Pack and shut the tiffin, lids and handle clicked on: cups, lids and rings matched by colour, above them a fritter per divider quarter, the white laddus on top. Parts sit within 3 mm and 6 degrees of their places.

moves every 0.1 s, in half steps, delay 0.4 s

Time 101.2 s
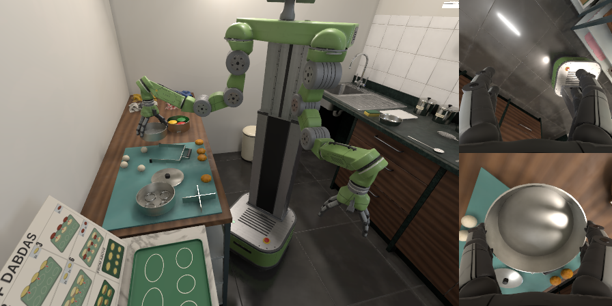C533 R398650534500600499562501578126t519418643i518582642m482583641r482417642e471611531 L610659381500600500418500557126t518574647i518426647m482426647r482574647e598616454

R504498516
R503496512
R503496508
hold
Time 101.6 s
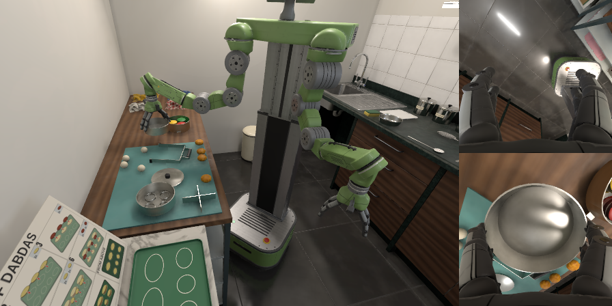C533 R398649546500600500563500578126t519418643i518582642m482583641r482417642e470609535 L610659381500600500418500557126t518574647i518426647m482426647r482574647e598616454

R502498502
R502498502
hold
hold
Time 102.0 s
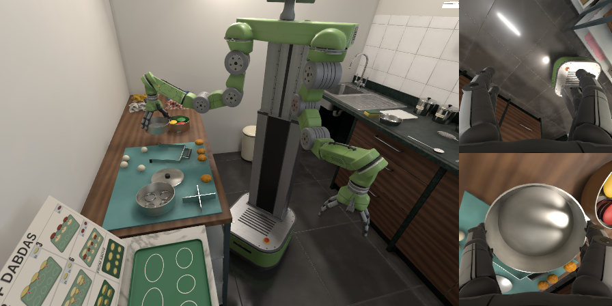C533 R398649548500600500563500578126t519418643i518582642m482583641r482417642e470609535 L610659381500600500418500557126t518574647i518426647m482426647r482574647e598616454

R513496523
R524496549500500502500
R536498578
R542496596502500502500
R549496609502500504500
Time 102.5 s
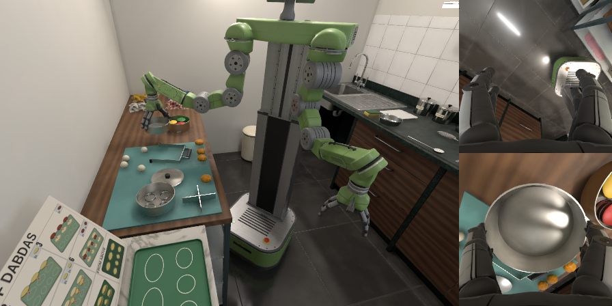C533 R399649551500600500563500578126t519418643i518582642m482583641r482417642e471609536 L610659380500600500418500557126t518574647i518426647m482426647r482574647e598616454

R552498615504500503500
R552498611
R546498601502502502500
R539502586502502502500
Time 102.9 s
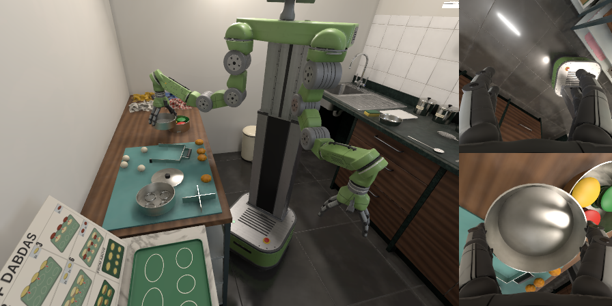C533 R407649569498600501563501578126t519418643i518582642m482583641r482417642e476610542 L610659381500600500418500557126t518574647i518426647m482426647r482574647e598616454

R530506569502500502500
R521514544
R513516523
R505514507
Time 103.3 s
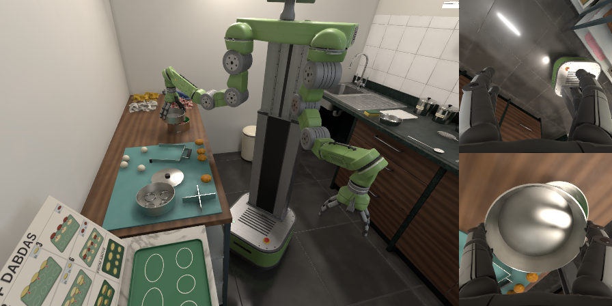C533 R416649590496600502564501577126t519418643i518582642m482583641r482417642e480610549 L610659381500600500418500557126t518574647i518426647m482426647r482574647e598616454

R502510502
R504506498502500502500
R506504497
R504502500500500500500
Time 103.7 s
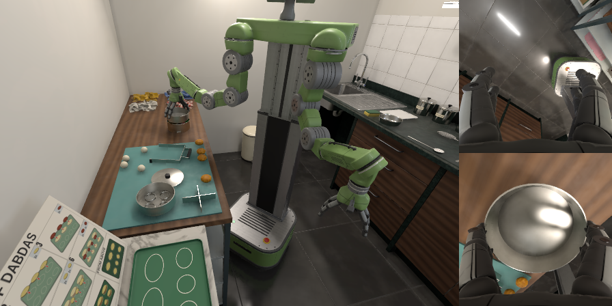C533 R419653597496600502563501577126t519418643i518582642m482583641r482417642e481611552 L610659381500600500418500557126t518574647i518426647m482426647r482574647e598616454

R502502500500500498500
R502502500498500496500
R502502500498500496500
R500502502498500496500
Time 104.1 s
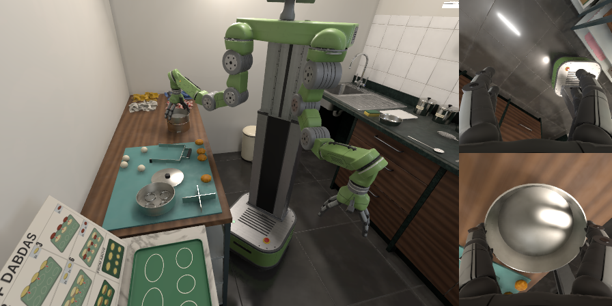C533 R419655596496600503563500577126t519418643i518582642m482583641r482417642e482612551 L610659381500600500418500557126t518574647i518426647m482426647r482574647e598616454

R500504502
R502504502496500498500
R502504502496500498500
hold
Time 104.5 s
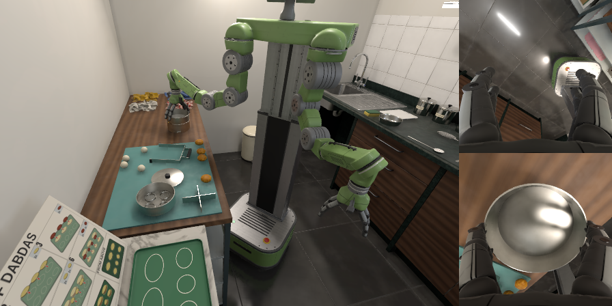C533 R419655596499600502563499577126t519417643i518582642m482583641r482417642e481611552 L610659381500600500418500557126t518574647i518426647m482426647r482574647e598616454

hold
R502504504
hold
hold
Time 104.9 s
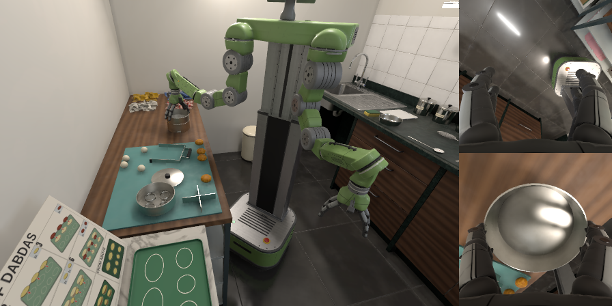C533 R419655596500600501563499578126t519417643i518583642m482583641r482417642e480611552 L610660380500600500418500557126t518574647i518426647m482426647r482574647e598616454

R498484502
R488466503498498500500
R457462507498492500500
R425472509498484500500
R400482510500476500500
R393492511500472502500
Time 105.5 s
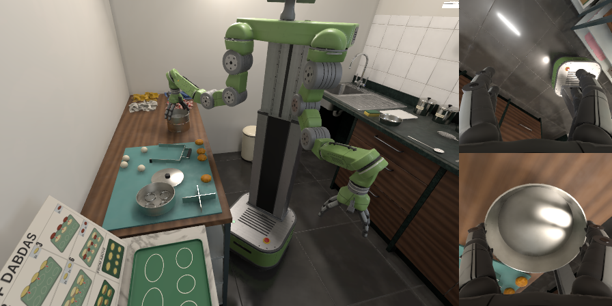C533 R418652597500600501563500578126t519417643i518582642m482583641r482417642e479609553 L610659381500600500418500557126t518574647i518426647m482426647r482574647e598616454

R398496510500474502500
R413496511500478502500
R432494508500484504500
R450494506500488504500
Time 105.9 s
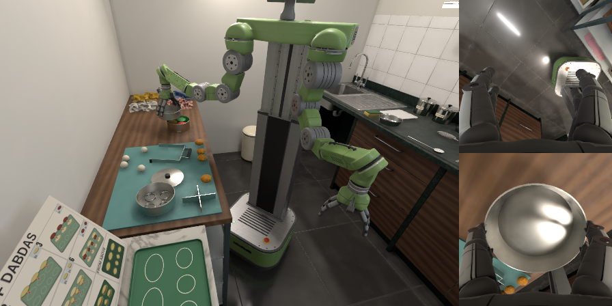C533 R396649599501600499548500588126t519417643i518582642m482583641r482417642e463600559 L610659381500600500418500557126t518574647i518426647m482426647r482574647e598616454

R468496502500492504500
R480496500
R488498501502498502500
R490496503
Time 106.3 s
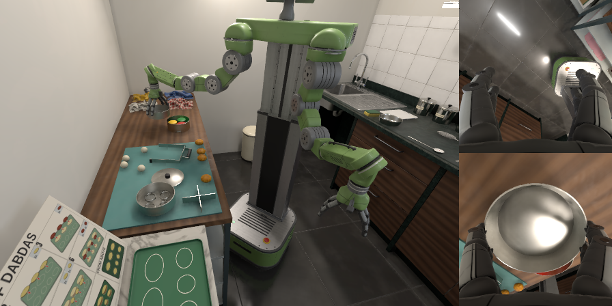C533 R384649600501600499539500592126t519417643i518582642m482583641r482417642e451588563 L610659381500600500418500557126t518574647i518426647m482426647r482574647e598616454

hold
R500498500
R500496500
hold
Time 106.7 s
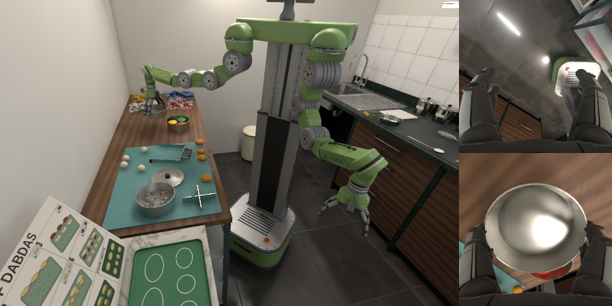C533 R380649601501600500537500593126t519417643i518582642m482583641r482417642e447585564 L610659381500600500418500557126t518574647i518426647m482426647r482574647e598616454

hold
hold
R528498499
R558496495500500502500
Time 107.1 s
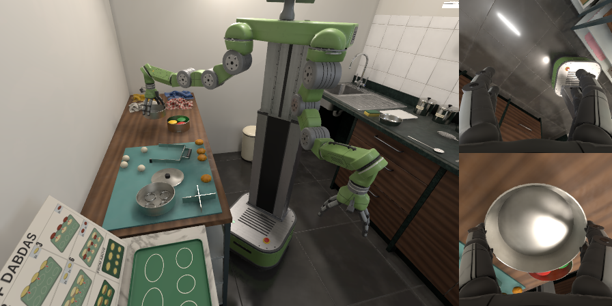C533 R379649601500600500537500593126t519417643i518582642m482583641r482417642e447584564 L610659381500600500418500557126t518574647i518426647m482426647r482574647e598616454

R590498491500500504500
R607496489500500504500
R617498486500500504500
R615496486
R601502488500500500500e579526468 Le500502500
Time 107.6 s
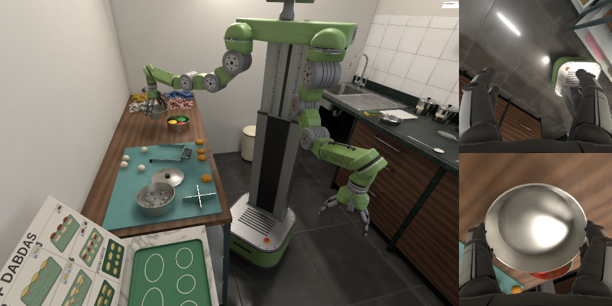C533 R386649600499600501537500593126t519417643i518582642m482583641r482417642e457595561 L610659381500600500418500557126t518574647i518426647m482426647r482574647e598616454

R578508493500500500500e561514474 Le500504500
R550516496e538514483
R528520499e519514490
R512518501e507510495
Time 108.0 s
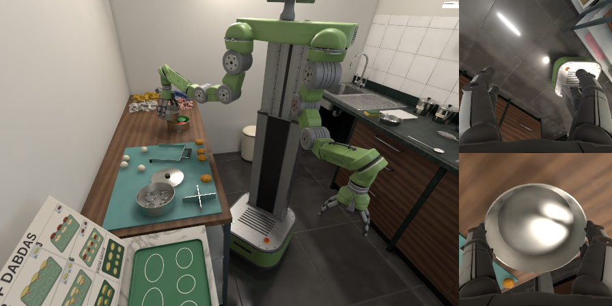C533 R410649597495600502537500593126t519418643i518582642m482583641r482417642e476606554 L610659381500600500418500557126t518574647i518426647m482426647r482574647e598616454

R504512500e502506498
R504508498e502504498
R506502499e502502498
R504500500e500500500
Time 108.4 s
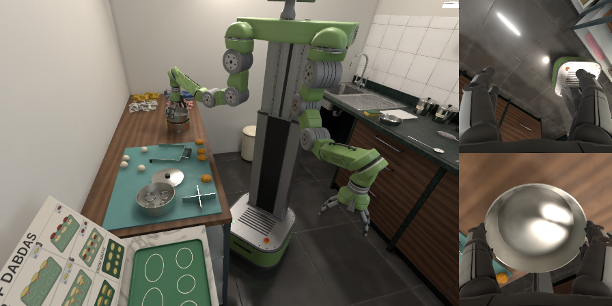C533 R419652596495600502536500593126t519418643i518582642m482583641r482417642e482609551 L610659381500600500418500557126t518574647i518426647m482426647r482574647e598617454

R502502500500500498500e498498500
R502504500e494496503
R502502502500500496500
R500500502498500496500
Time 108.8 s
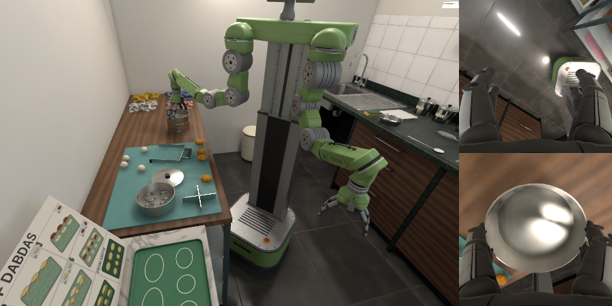C533 R420654596495600502536500593126t519418643i518582642m482583641r482417642e483610551 L610659381500600500418500557126t518574647i518426647m482426647r482574647e598617454

R500500502
R500502500500500498500
R502500500500500498500
hold
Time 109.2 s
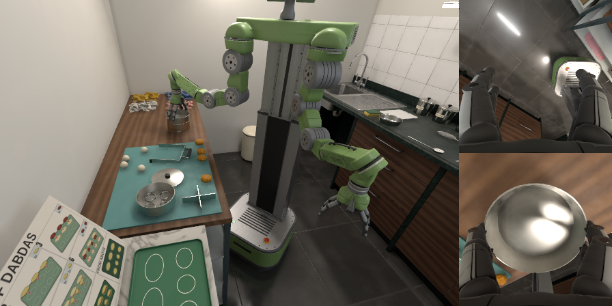C533 R420655596498600501536500593126t519417643i518582642m482583641r482417642e482609552 L610659381500600500418500557126t518574647i518426647m482426647r482574647e598617454

R502498502
hold
hold
R502500500t500508504i500490505m500490505r500510505
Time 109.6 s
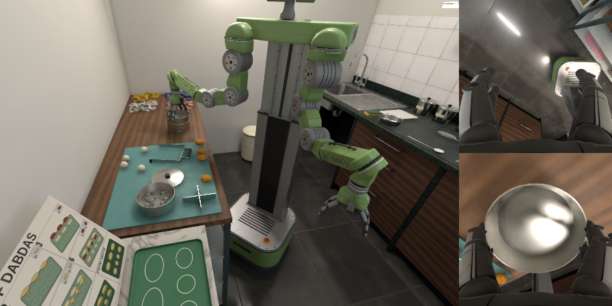C533 R419656596499600500536500593126t519417643i518582642m482583641r482417642e481608552 L610659381500600500418500557126t518574647i518426647m482426647r482574647e598617454

Rt500502502i500497502m500497502r500503502
Rt500499500i500500499m500501500r500499500
R502500500500500498500t500499499i500500499m500501499r500499499
Rt500498499i500501499m500501499r500499499
Rt500498498i500502498m500501498r500499498
Rt500494495i500506496m500505496r500495495
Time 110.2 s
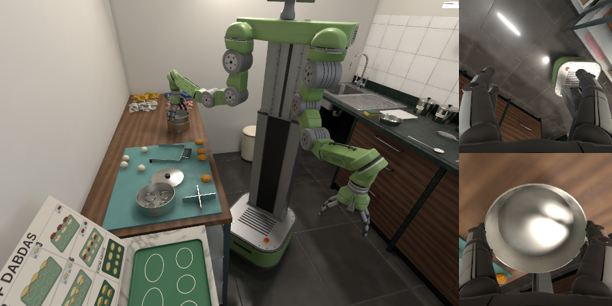C533 R419656596499600500536500593126t519415642i518584641m482585641r482415641e481608552 L610659381500600500418500557126t518574647i518426647m482426647r482574647e598617454

Rt500491492i500511493m500510493r500490493
Rt500488489i500516490m500515490r500485490
Rt500490490m500512492r500487491
hold
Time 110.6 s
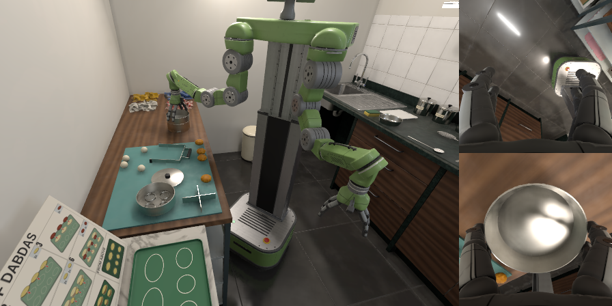C533 R419656596500600500536500593126t519411638i518588638m482588638r482413638e480608552 L610659381500600500418500557126t518574647i518426647m482426647r482574647e598617454

hold
R502494502t499500500m500499500r500499500
R502472502t500506505i500493504m500493504r500507504
R502448496t500512510i500487508m500487508r500513509
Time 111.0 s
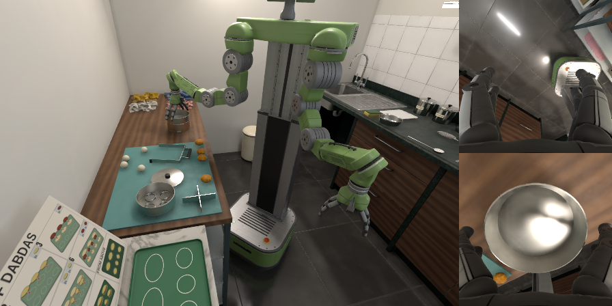C533 R419656596500600500536500593126t519399627i518602629m482602629r482401630e480608552 L610659381500600500418500557126t518574647i518426647m482426647r482574647e598617454

R498434470500504504500t500512510i500488508m500487509
R495436438500510504500t500512509i500488507m500488508r500510506
R492460404503514506500t500512508i500489507m500489508r500509506
R490490382503516506500t500511507i500487508m500487508r500513508
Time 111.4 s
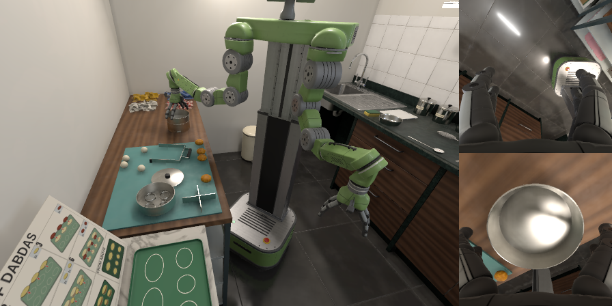C533 R419651596500600500536500593126t518405632i518595633m482595633r482406634e480605552 L610659381500600500418500557126t518574647i518426647m482426647r482574647e598617454

R488512370503518508500t500509506i500489507m500487506r500513507
R487518373503520508500t500508503i500489504m500486503r500514504
R489520372505522507500t500508501i500489502m500488501r500513501
R489518372505524509500t500507500i500489501m500488500r500512500
